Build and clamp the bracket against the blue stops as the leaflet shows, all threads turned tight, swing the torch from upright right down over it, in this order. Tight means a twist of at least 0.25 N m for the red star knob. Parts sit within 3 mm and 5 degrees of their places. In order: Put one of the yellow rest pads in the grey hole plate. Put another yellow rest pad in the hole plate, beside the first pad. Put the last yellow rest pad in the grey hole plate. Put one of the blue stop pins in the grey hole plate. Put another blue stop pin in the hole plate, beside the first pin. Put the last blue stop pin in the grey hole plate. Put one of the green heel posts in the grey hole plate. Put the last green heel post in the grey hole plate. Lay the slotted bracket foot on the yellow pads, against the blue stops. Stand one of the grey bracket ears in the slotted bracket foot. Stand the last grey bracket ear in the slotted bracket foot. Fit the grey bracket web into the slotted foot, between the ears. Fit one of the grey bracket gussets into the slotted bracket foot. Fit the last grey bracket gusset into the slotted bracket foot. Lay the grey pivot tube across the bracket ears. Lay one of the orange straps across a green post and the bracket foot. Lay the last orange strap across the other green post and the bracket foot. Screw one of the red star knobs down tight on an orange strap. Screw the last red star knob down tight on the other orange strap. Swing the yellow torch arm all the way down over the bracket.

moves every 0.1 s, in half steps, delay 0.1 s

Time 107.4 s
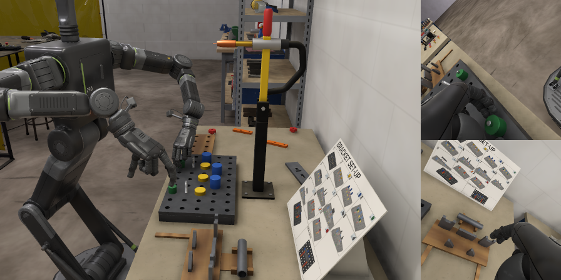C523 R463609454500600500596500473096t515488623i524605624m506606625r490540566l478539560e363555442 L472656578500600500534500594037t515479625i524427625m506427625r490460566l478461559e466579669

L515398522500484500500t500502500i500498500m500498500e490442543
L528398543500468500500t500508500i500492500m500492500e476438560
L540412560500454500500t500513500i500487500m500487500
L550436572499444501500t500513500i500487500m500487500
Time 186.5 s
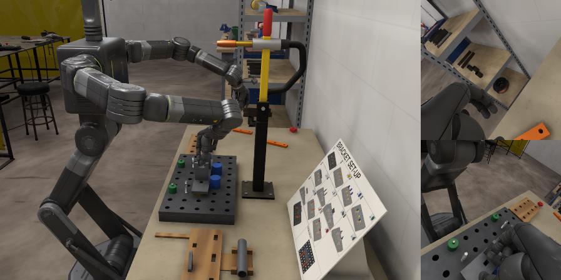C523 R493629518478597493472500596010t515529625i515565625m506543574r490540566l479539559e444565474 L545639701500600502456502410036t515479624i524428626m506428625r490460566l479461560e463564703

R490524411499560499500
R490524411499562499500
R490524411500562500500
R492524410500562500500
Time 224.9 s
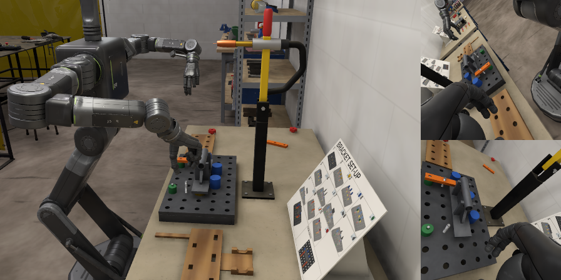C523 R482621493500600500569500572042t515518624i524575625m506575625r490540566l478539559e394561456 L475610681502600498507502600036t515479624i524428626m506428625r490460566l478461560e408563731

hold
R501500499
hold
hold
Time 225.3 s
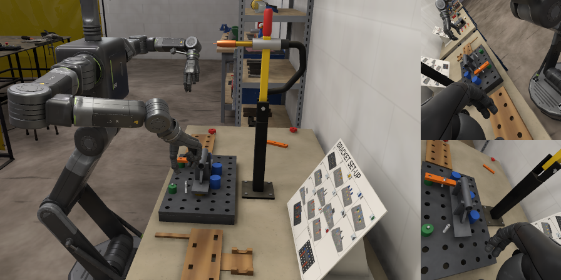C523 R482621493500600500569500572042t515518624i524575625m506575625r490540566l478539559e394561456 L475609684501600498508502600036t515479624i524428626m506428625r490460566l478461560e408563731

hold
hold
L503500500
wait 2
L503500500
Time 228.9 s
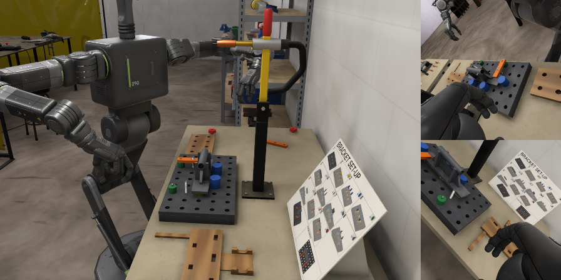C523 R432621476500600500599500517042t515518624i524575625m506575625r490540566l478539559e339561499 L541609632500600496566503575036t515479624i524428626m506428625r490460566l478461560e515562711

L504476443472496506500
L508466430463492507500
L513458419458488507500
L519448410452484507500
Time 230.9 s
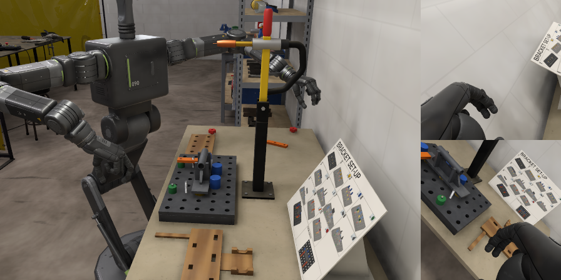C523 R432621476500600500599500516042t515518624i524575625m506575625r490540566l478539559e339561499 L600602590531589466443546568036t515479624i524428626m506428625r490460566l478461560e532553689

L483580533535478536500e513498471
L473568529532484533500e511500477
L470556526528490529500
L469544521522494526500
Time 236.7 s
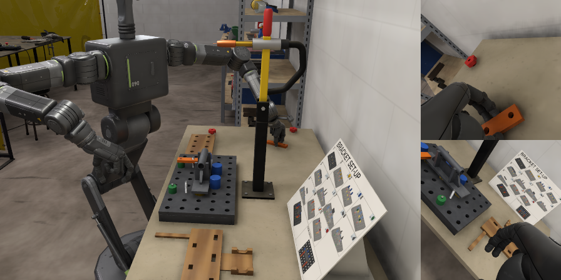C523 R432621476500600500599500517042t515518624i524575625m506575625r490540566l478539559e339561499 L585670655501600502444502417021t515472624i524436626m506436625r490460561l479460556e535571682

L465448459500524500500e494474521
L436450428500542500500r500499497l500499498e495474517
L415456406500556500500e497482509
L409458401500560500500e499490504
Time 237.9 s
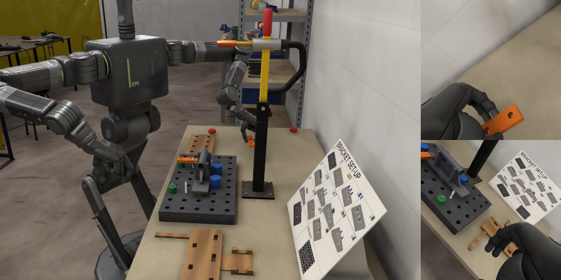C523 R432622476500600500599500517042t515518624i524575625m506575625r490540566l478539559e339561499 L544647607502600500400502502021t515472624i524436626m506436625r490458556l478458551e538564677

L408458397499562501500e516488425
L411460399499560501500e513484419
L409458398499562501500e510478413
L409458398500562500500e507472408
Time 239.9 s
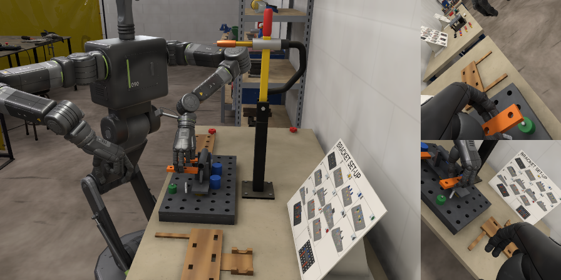C523 R432621476500600500599500517042t515518624i524575625m506575625r490540566l478539559e339561499 L476642527500600499508501600021t515472624i524436626m506436625r490458556l478458551e528561604

L502536504
L500512503
hold
hold
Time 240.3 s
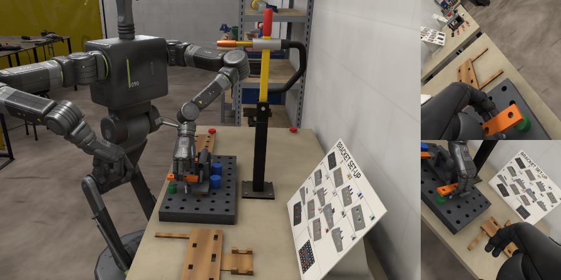C523 R432622476500600500599500517042t515518624i524575625m506575625r490540566l478539559e339561499 L476647527500600498509501600021t515472624i524436626m506436625r490458556l478458551e528565604

hold
hold
hold
L502496504
Lt501482495r500499500
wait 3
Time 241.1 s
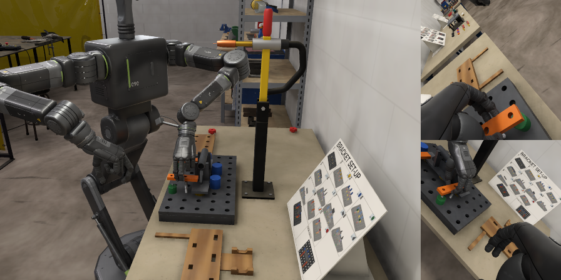C523 R432622476500600500599500517042t515518624i524575625m506575625r490540566l478539559e339561499 L476647527500600498509502600021t514472624i524436626m506436625r490457556l478458551e528565604

L500498500501496501500
L501500499
L501504499501496499500
L501506501
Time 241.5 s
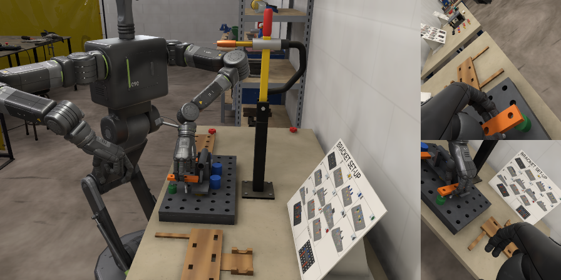C523 R432622476500600500599500517042t515518624i524575625m506575625r490540566l478539559e339561499 L476648527500600499506501600021t514472624i524436626m506435625r490457556l478458551e528566604

L500508503
L500508503
L500510503
L500510503
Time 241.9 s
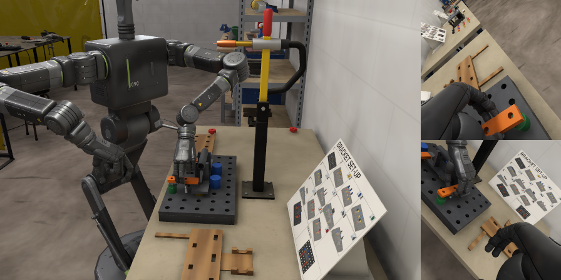C523 R432622476500600500599500516042t515518624i524575625m506575625r490540566l478539559e339561499 L476650527501600499506500600021t514472624i524436626m506435625r490457556l478458551e527567603

L500510503
L500508503
L500508503
L500508503
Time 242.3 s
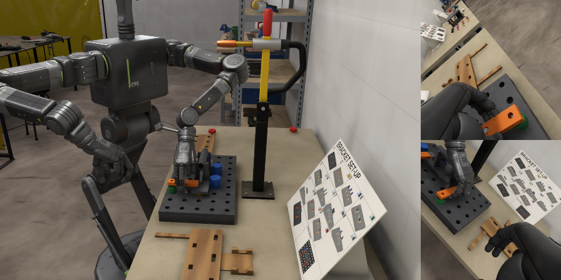C523 R432622476500600500599500517042t515518624i524575625m506575625r490540566l478539559e339561499 L476652527501600500506500600021t514472624i524436626m506435625r490457556l478458551e527569603

L500508503
L500510503
hold
hold
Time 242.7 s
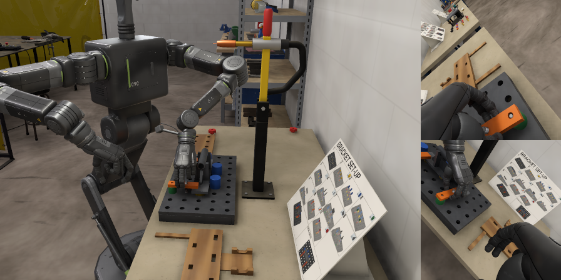C523 R432622476500600500599500517042t515518624i524575625m506575625r490540566l478539559e339561499 L476654527501600499506500600021t514472624i524437626m506436625r490457556l478458551e527571603

hold
L500496503t503482495
hold
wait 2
L500500503t502489497i499506498m500504499
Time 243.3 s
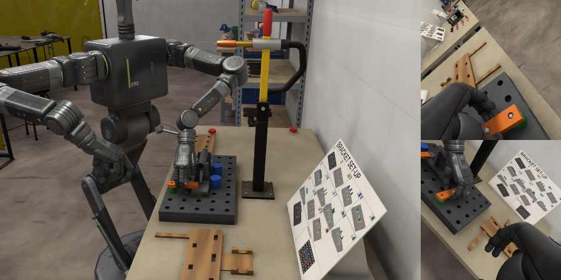C523 R432622476500600500599500517042t515518624i524575625m506575625r490540566l478539559e339561499 L476654527501600499506501600021t514472624i524437626m506436625r490457556l478458551e527571603

Lt500498500i500501500m500501500
Lt500501500i500499500m500499500
Lt500501500i500498500m500498500
Lt500502500i500498500m500498500
Lt500502500i500497500m500497500
Lt500507500i500492500m500493500r500501502l500501502
L500498500t501505500m500494500r500503504l501502503
Lr500502506l501502506
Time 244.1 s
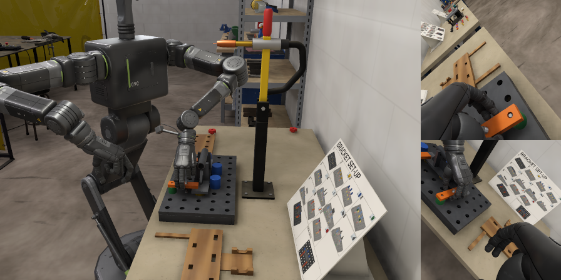C523 R432622476500600500599500517042t515518624i524575625m506575625r490540566l478539559e339561499 L476655527501600500506500600030t514476625i524432626m506431625r490457556l478458551e527571603

Lr500501503
L500498503r500500502l500500503
Lr500500502l500500502
Ll500500502
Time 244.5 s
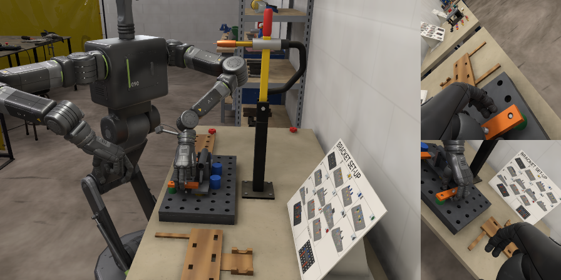C523 R432622476500600500599500517042t515518624i524575625m506575625r490540566l478539559e339561499 L476655527501600499506500600038t515480625i524426626m506427625r490460562l478460557e527571603

Lr500500502
Lr500500502
Lr500500502l501500501
Lr500500502
hold
L500490503
L500468503
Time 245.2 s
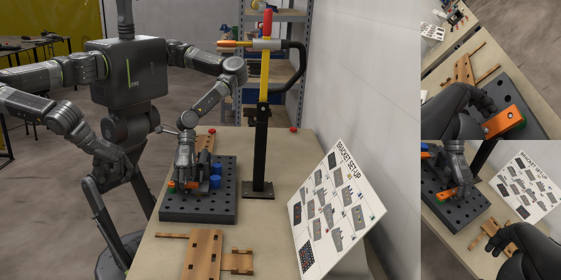C523 R432622476500600500599500517042t515518624i524575625m506575625r490540566l478539559e339561499 L476655527501600499506500600038t515480625i524426626m506427625r490460566l479461560e527571603

L501438501
L501406501e509428505
Re500500500 L500394503e506414505
L497404503e503422506
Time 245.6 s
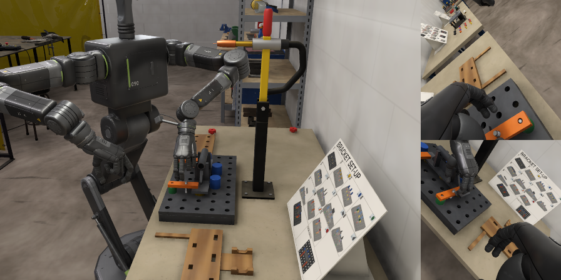C523 R432621476500600500599500517042t515518624i524575625m506575625r490540566l478539559e339560499 L476639527501600499506501600038t515480625i524426626m506427625r490460566l479461560e528559604

L499438504501500501500e499452501
Re499500501 L499462501e499472501
hold
hold
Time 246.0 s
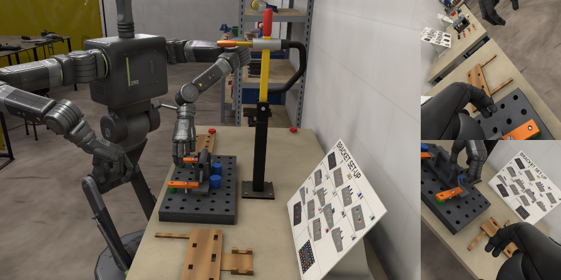C523 R432621476500600500599500516042t515518624i524575625m506575625r490540566l478539559e339560499 L476631527500600499506501600038t515480625i524426626m506427625r490460566l479461560e529553605

L501496501
hold
Lt500502500i499497500m500502499
Lt500511501i498487501m499515490
Lt500522501i496477501m499525474
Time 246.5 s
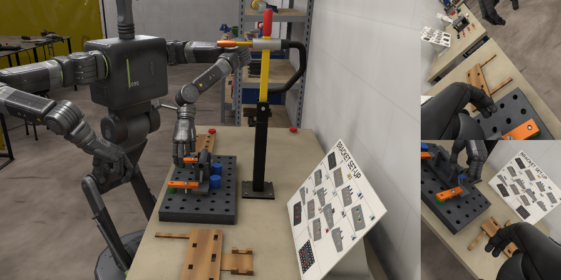C523 R432622476500600500599500516042t515518624i524575625m506575625r490540566l478539559e339561499 L476631527500600500506500600039t515481625i523425626m506428624r490460566l479461560e528553605

L500498503t500528499i494474499m500526459
Lt500523497i494481496m501515461
Li495491497m501506478
Lm501501490
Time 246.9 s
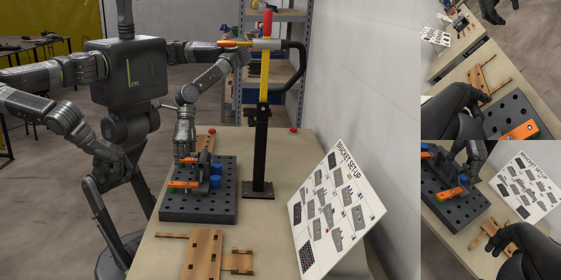C523 R432622476500600500599500517042t515518624i524575625m506575625r490540566l478539559e339561499 L476631527500600500506500600065t515507624i518399625m506456585r490460566l479461560e529553605

Lm500500496
hold
L502498504t500494502i500502501
L513498518500494500500t500488502i500507502
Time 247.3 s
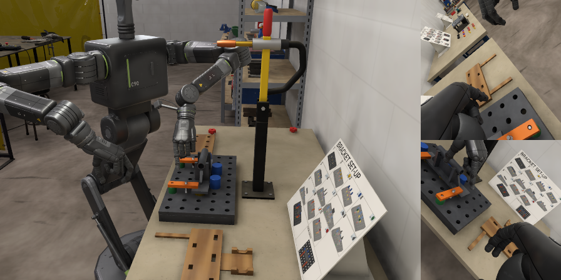C523 R432622476500600500599500517042t515518624i524575625m506575625r490540566l478539559e339561499 L476631527500600500506500600072t515513623i515395624m506457575r490460566l479461560e529553605

L529496539500488500500t500484501i500511501
L554496568500480500500i500513501
L575496593500472500500t500492499i500511499e548502592
Re500500500 L589496612500466500500t500495500i500511500e550498613
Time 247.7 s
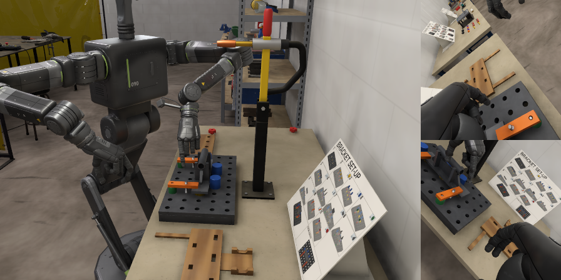C523 R432622476500600500599500517042t515518624i524575625m506575625r490540566l478539559e339562499 L483631535500600500497500600049t515496624i515408626m506457574r490460566l479461560e535554616

L592496618500464500500t500492500i500505500e545494625
L594492619500464500500i500506500e536494636
L595498620501462501500t500495500e524502641
L595496620501462501500t500501500i500501500e513502650
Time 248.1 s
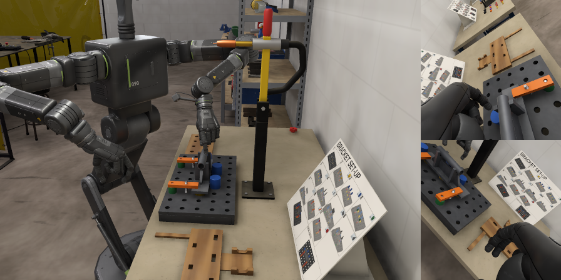C523 R432622476500600500599500517042t515518624i524575625m506575625r490540566l478539559e339561499 L500630557500600499474501597037t515489624i515417625m506457574r490460566l479461560e542554642

L597496622500462500500t500498500i500503500e499502656
L597500619501462499500t500492499i500509499m500500498r500500498l500500498e487506656
L597504619501462499500t500499500i500501500m501500500r500500501l500501500e472512652
L597504619503462500500m500500501r500500501
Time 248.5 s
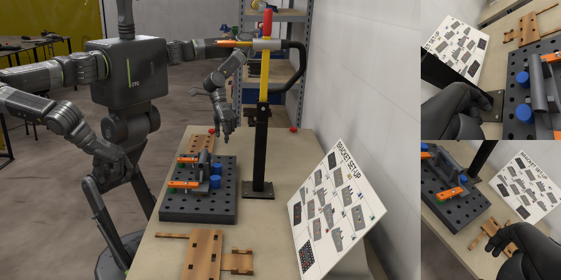C523 R432622476500600500599500517042t515518624i524575625m506575625r490540566l478539559e339561500 L518630580500600499451501587029t515484624i515423625m506457573r490460565l479461559e539555672

L597508619501464501500m500500501r500500501l500500501
L597510619500464500500
L595514618500464500500
L595516618501462499500
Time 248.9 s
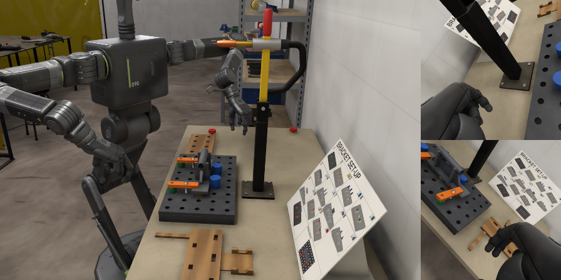C523 R432621476500600500599500516042t515518624i524575625m506575625r490540566l478539559e339561500 L536632602500600499431501573035t515488624i515419625m506457574r490460566l479461560e527560698

L597518619503462500500
L597522619500462500500
L597524616500464500500
L597528616500462500500
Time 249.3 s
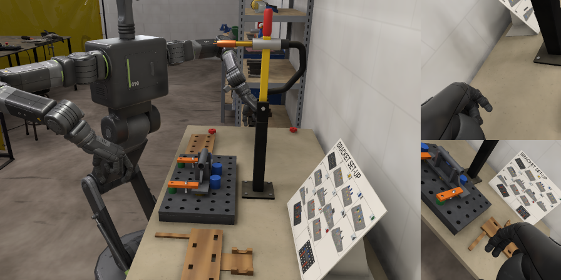C523 R432621476500600500599500516042t515518624i524575625m506575625r490540566l478539559e339561500 L551635622500600499417500556035t515488624i515419625m506457574r490460566l479461560e516563710

L595528615503464500500
L594532613501464499500
L595534615501464499500e481506512
L595536612500462500500
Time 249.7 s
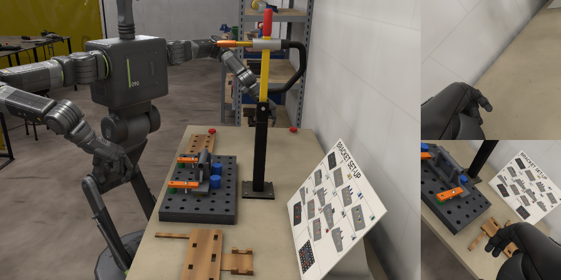C523 R432621476500600500599500516042t515518624i524575625m506575625r490540566l478539559e339561500 L568640644500600500406500535035t515488624i515419625m506457574r490460566l479461560e508564717

L594538613500462500500
L592542612500464500500
L592542612501464499500
L594540611501464499500
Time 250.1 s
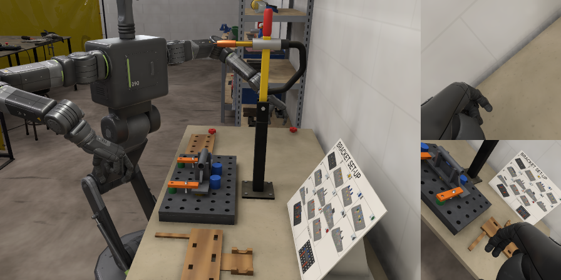C523 R432621476500600500599500517042t515518624i524575625m506575625r490540566l478539559e339561499 L586648666499600499401499512035t515488624i515419625m506457574r490460566l479461560e509564716

L594540611501464499500
L592540609501464499500
L586540604501466499500e559518435
L572532584501472499500e551528441
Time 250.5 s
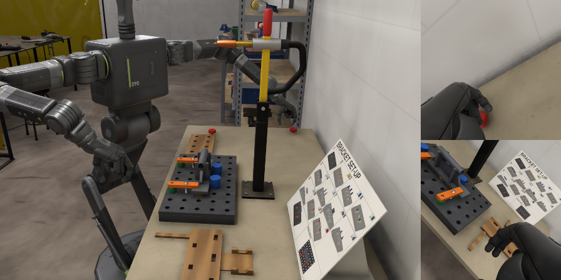C523 R432621476500600500599500517042t515518624i524575625m506575625r490540566l478539559e339561499 L603656688500600499401499488035t515488624i515419625m506457574r490460566l479461560e518564709

L554524562500480500500e538528448
L531512534500488500500
L515502514
L501500501
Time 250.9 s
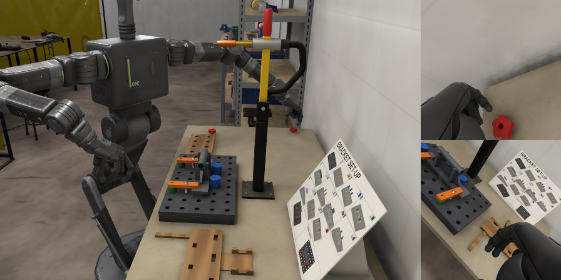C523 R432621476500600500599500517042t515518624i524575625m506575625r490540566l478539559e339561500 L614661701500600499403499474035t515488624i515419625m506457574r490460566l479461560e526568699

hold
hold
hold
hold
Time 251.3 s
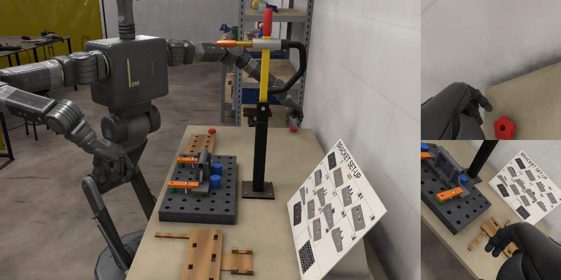C523 R432621476500600500599500516042t515518624i524575625m506575625r490540566l478539559e339561500 L614661702500600499404500473035t515488624i515419625m506457574r490460566l479461560e526568699

L500498494
hold
hold
hold
